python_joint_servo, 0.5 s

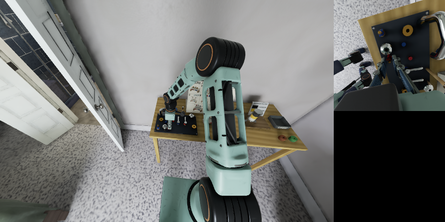R joints -6 45 19 107 -25 32 -50, 471 170 49, 0 1 -100, 100 3 0, 22. Torso joints 299. Base. Camera -1 143 739, 66 7 -75, 10 -99 0
arm.servo_j([-0.105, 0.786, 0.327, 1.875, -0.436, 0.551, -0.880])
arm.gripper.move(0.022)
torso.move(0.299)
base.move(0.000, 0.000, 0.000)

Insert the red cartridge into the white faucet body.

arm.servo_j([-0.108, 0.791, 0.323, 1.876, -0.439, 0.544, -0.876])
arm.gripper.move(0.000)
